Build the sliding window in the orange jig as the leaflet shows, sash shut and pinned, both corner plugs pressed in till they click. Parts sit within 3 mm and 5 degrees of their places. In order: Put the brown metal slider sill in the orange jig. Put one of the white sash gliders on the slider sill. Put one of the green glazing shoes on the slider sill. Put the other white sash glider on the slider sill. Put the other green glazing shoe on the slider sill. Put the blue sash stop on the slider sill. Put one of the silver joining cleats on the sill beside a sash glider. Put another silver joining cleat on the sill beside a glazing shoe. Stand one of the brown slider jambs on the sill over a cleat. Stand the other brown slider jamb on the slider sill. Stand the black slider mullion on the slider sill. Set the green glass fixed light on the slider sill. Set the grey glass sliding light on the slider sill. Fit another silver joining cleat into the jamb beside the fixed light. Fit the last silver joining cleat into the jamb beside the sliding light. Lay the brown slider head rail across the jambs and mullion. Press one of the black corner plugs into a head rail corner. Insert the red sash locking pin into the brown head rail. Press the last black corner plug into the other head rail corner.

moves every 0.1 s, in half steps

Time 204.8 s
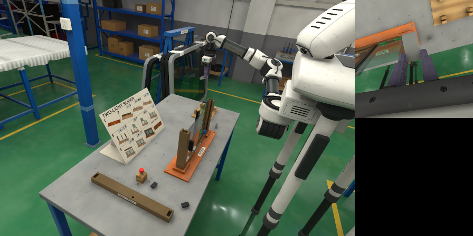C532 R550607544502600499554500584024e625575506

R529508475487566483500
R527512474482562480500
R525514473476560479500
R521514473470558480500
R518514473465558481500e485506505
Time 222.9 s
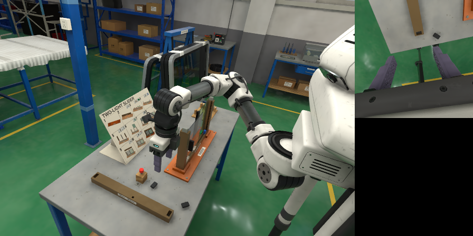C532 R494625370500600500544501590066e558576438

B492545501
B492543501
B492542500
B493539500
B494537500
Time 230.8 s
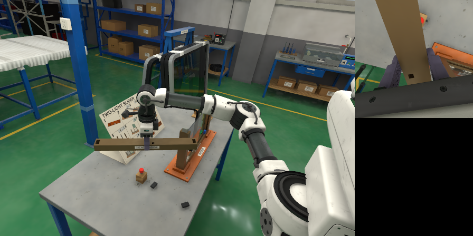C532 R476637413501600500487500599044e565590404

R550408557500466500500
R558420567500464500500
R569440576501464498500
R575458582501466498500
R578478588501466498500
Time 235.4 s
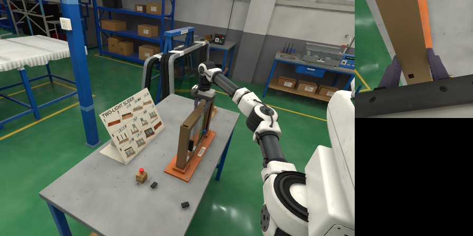C532 R537632483500600503410499544044e582594405

R501500498
hold
R500502500499500502500
R500504500497500501500
R500506500497500501500
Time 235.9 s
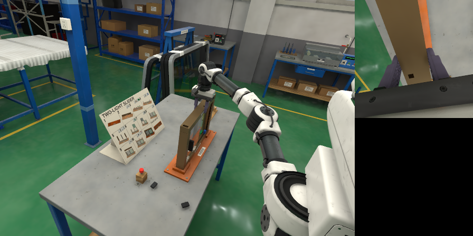C532 R537633482499600502410498544044e581594405

hold
hold
R502500501
R502498501501500498500
R500496500
R501496498
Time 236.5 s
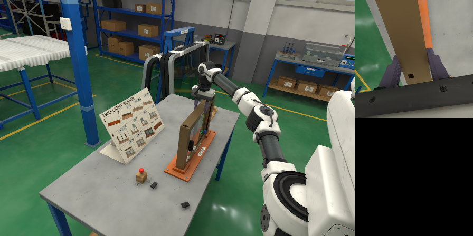C532 R537633483500600503410499544044e581594405

hold
R501498498
hold
R500500500
R500502500
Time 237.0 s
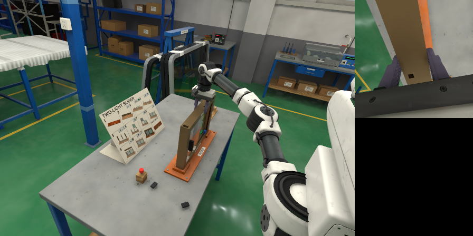C532 R537633482500600503410499544044e582594405

R500502500497500501500
R499502502
hold
hold
hold
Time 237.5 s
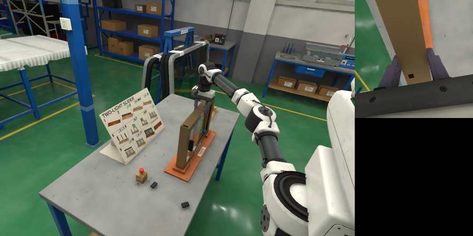C532 R537634483500600501410499544044e581594405

hold
R500496500
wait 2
R499500502499500502500
R499504502
R499504502
R500500500500500500500
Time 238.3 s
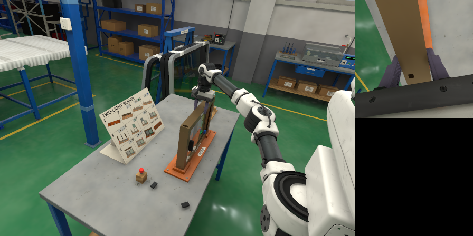C532 R537634483499600500410499544044e580595405

hold
hold
hold
R500502500500500500511
hold
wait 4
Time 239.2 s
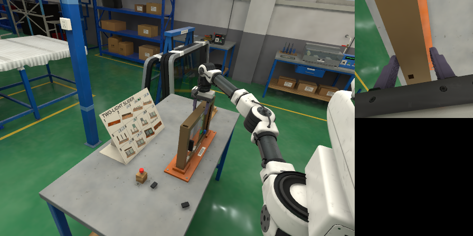C532 R537635483499600500410499544055e580595405

R502488501
R500470500
R492450490500500500487
R479438473
R462442450500502500500
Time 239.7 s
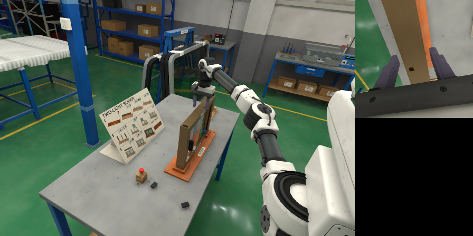C532 R536628482499600500410499544055e578590404

R446460426
R435476410500502500500
R429484404499504502500e528478491
R427490403e520478491
R427494403
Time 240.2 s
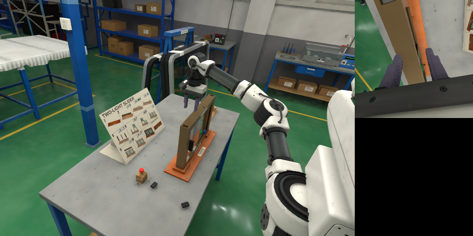C532 R519619459499600501411499546042e586585402

R428502402497502501500
R427510403497504501500
R431526408
R436548416499502502500
R444572425499502502500
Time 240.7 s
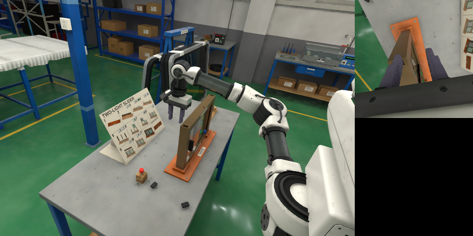C532 R504622437499600500412499548042e585585402

R453590437498504499500
R462600447
R468606456499502502500
R471610459499502502500
R473610463
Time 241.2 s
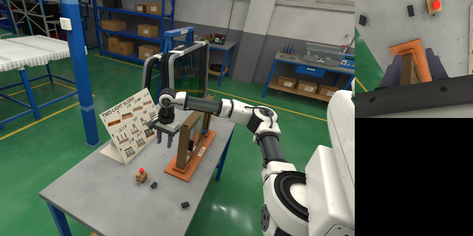C532 R493649422499600500414500550042e582596405

R473610463500502500500
R473610463
R475610464500502500500
R477612465500502500500
R481602473
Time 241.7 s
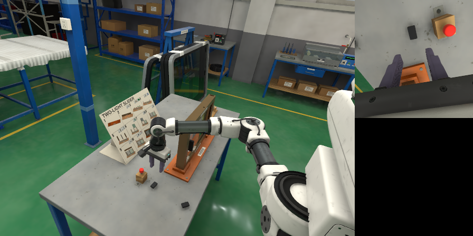C532 R486678413500600499415500552042e576610407

R490586482
R495560492502502501500
R498536496
R498516499
hold
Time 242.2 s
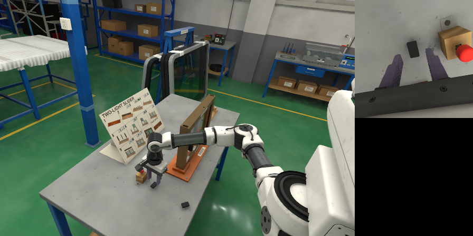C532 R484692410499600500415500553042e573617407

hold
R502500501
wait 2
R500514500
R500528500498500499500
R500536500
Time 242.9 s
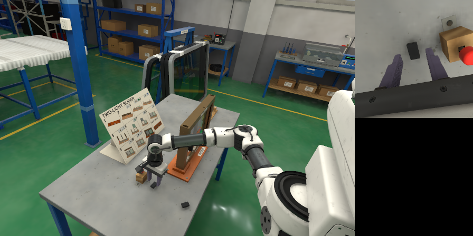C532 R484695410500600499415500553042e573618407

R500532500
R499520497
R498508499
hold
R500500500500500500460
R500500500500500500460
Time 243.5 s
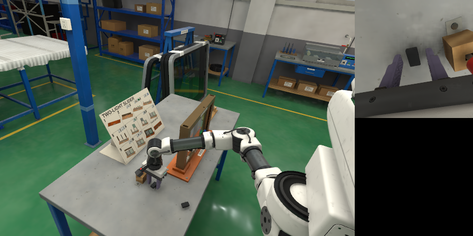C532 R484699410500600499415500553042e572620406

R500500500500500500460
hold
R500500500500500500460
hold
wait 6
R500480500
